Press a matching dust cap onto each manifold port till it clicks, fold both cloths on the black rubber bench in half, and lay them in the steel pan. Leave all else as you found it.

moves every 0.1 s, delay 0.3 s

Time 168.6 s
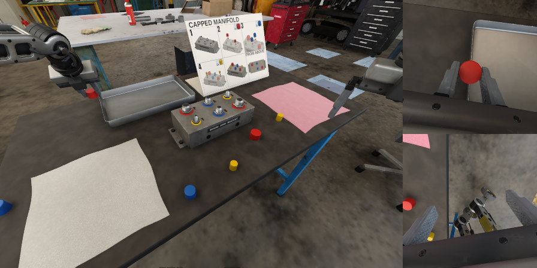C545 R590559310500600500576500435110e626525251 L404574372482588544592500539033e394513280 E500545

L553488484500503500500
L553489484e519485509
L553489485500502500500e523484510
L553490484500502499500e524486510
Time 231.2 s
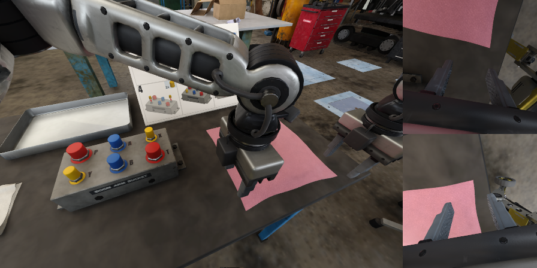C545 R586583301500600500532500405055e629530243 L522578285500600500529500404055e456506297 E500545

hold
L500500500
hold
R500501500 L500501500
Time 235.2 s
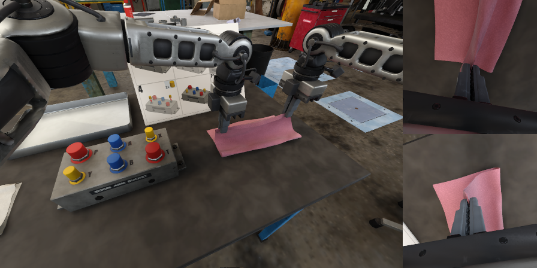C545 R570583351500600499531499405003e602529286 L515584333500600499530499405003e452517301 E500545

L499505503
hold
hold
hold
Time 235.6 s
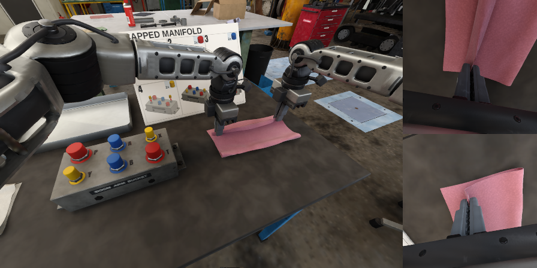C545 R568590354500600500531500405003e598531289 L514590337500600499530499405003e452521301 E500545

R499507505 L499506505
R497512509500500500513 L497511509500500500513
R497510508 L497510509
R498503505500500500515 L498503506500500500524
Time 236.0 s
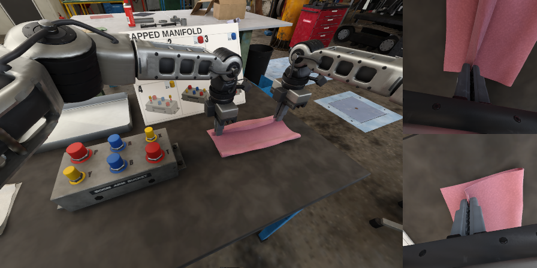C545 R569590355500600500531500405003e598532289 L514590337500600500530500405003e452521302 E500545

R498500506 L498500506
R497500509 L497500509
R496500513 L496500513
R495500516 L495500516
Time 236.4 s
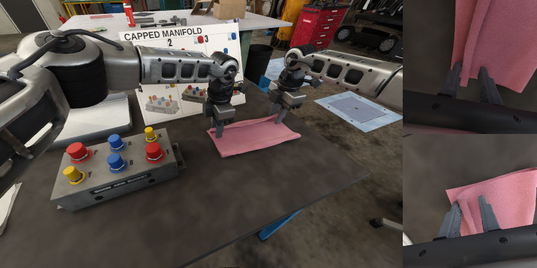C545 R568593358500600500531500405028e595533291 L513593340500600500530499405028e453524302 E500545

R494499518 L494500517
R494498517 L494498517
R496489511 L497489511
R499480504 L500480503
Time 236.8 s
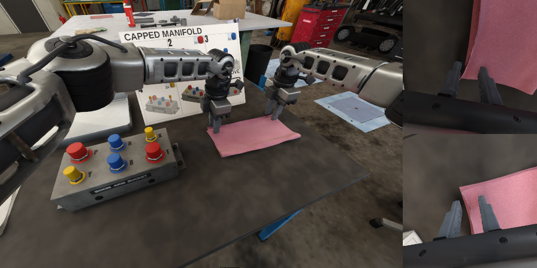C545 R565593365500600499531499405028e586534296 L511593347500600499530499405028e456526301 E500545

R503477493 L503477493
R506480482500500500527 L505480482501499500527
R511486468 L510486468
R514492457 L514491457500500500500
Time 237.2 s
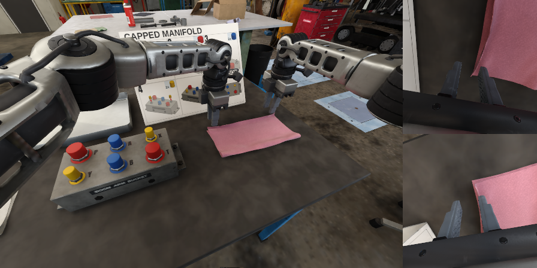C545 R565586366500600500531500405028e584530297 L510586349500600500530499405028e457523301 E500545

R516497452e547496467 L516497452
R515501453e540497467 L515501454
R512503461 L512502462e501490498
R509503471 L509502472
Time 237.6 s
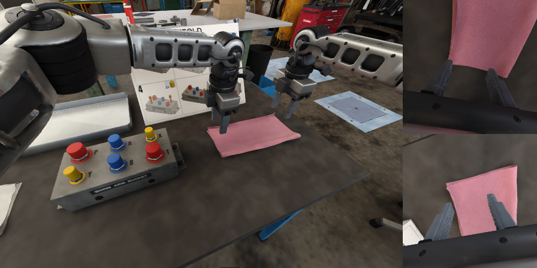C545 R570582350501600500531500405055e603528286 L515582332500600501531500405055e451516301 E500545

R505501485 L505501485
R501501495
hold
hold
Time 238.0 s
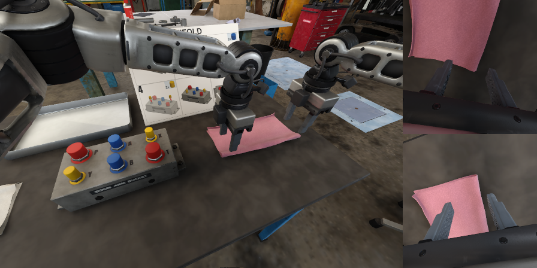C545 R574583338500600500531500405055e612528276 L519583320500600500531500405055e451513300 E500545

R505507498504500501500 L501507497503500501500
R509515496507501502500 L501515495506501502500
R508519496505501502500 L501519495505501502500
R504520499502500501500 L500520497502500501500
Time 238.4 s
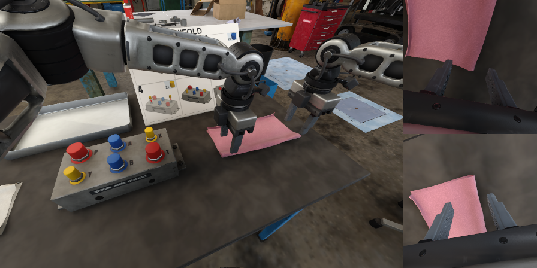C545 R575584337500600502531502405055e614528275 L520584319500600502531502405055e452513300 E500545

R501520500 L499521499
R500519500500500500489 L500518500500500500489
R499512502 L499511503
R498504505500500500486 L498504505500500500485
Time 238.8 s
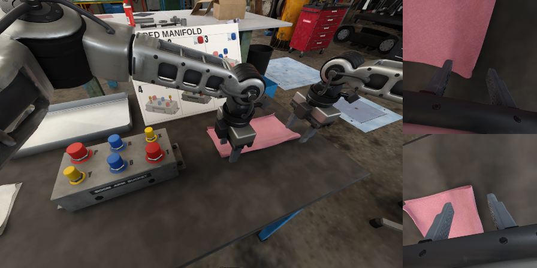C545 R577593336498600507530507405055e616532271 L520593318498600506530506405055e453516300 E500545

R498502507 L498502507
R498502508500500500484 L498502508500500500485
R498502509 L497502509
R497502509500500500492 L497502508500500500492
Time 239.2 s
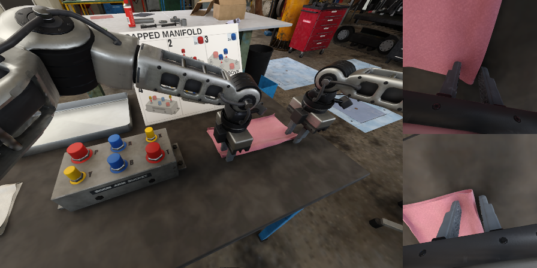C545 R576595338498600506530506405030e615533273 L519595319498600506530506405029e454518301 E500545

R497502509500500500492 L497502509500500500493
R497502508500500500495 L496502509500500500495
R498502506500500500495 L497502507500500500495
R499502504 L498502505501499501495
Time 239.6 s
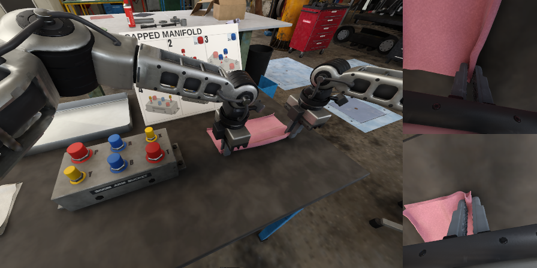C544 R576595341498600506530506405009e613533275 L519595322498600506530506405010e453518301 E500545

hold
L498502503500500500500
hold
hold
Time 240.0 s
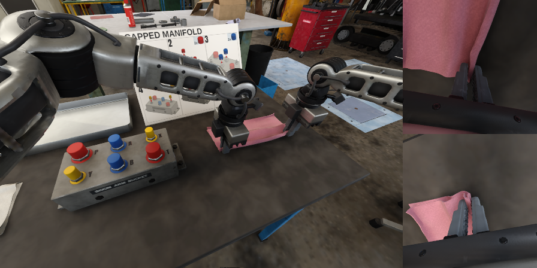C544 R575595342498600506530506405008e612533277 L518595324498600507531507405009e453519301 E500545

hold
hold
R499488504501500501500 L497488505501500501500
R498472508502500501500 L496473508502500501500
R497457510503500501500 L496457510503500501500
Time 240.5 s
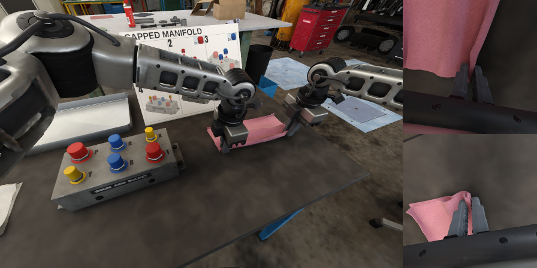C544 R575595342498600506530506405008e612533277 L518595324499600506530506405009e453519301 E500545

R496448511503500501500 L496448511503500501500
R496444512504500501500 L497444512504500502500
R496444511505500501500 L496444511505500502500
R497444509506500502500e496478501 L497444509506500502500
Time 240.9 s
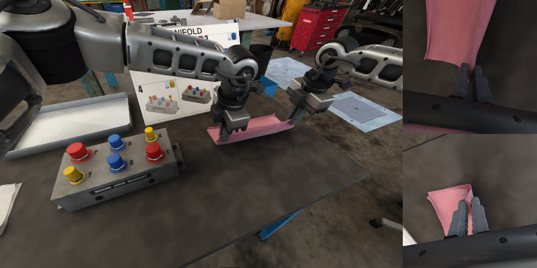C545 R574579346497599510530511405008e611528278 L516579328497599510530511405009e451510300 E500545

R494445507507500502500e497477498 L494445508507500502500
R485450500508502502500 L484450505508502503500
R474457492508505502500 L472456503508505502500
R463467484507508501500 L460467500507508501500
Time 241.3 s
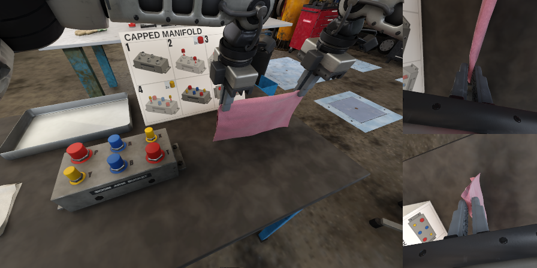C545 R572558350494598517529518406008e609521279 L515558332495598517530518406009e451502296 E500545

R456476479507509501500 L453477498506509501500e451485486
R453482477506510501500 L450482497506509502500
R453482476506510502500 L451482496506510502500
R453482476506510501500 L451482496506510501500
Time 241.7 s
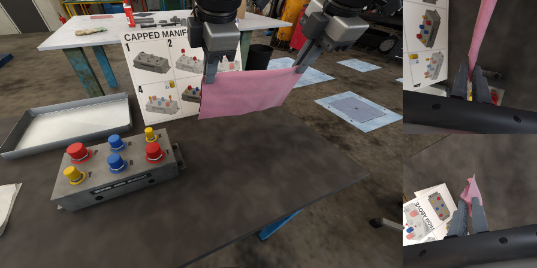C545 R560541345495596529521529407008e608514278 L502541332495596529521529407008e440492291 E500545

R455483477505509501500 L452483496505509501500
R463486481504507501500 L460486497504507501500
R474490486503506501500 L471490498503505501500
R487495493 L485495499502503501500
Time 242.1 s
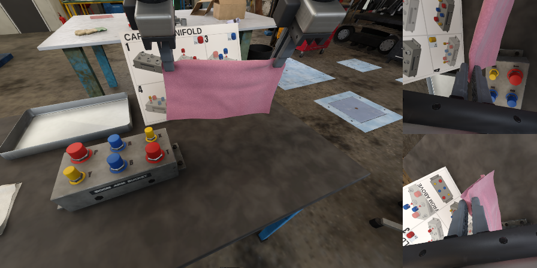C545 R540533335498592539507539408008e602507281 L480533331498592539507539408008e418489284 E500545

R496499498
R500500500
hold
R500500500501500500500 L500500500
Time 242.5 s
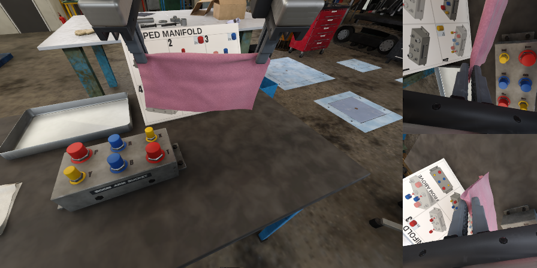C545 R530529330500591542500542409008e595502285 L470529330500591542500542409007e405491278 E500545

hold
hold
hold
B498500497
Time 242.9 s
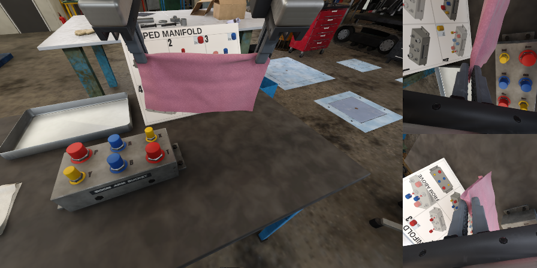C545 R530529330500591542500542409008e595502285 L470529330500591542500542409007e405491277 E500545

B491500488
B482500475
R501499498 L501499498 B472501461
R502499498 B464502450
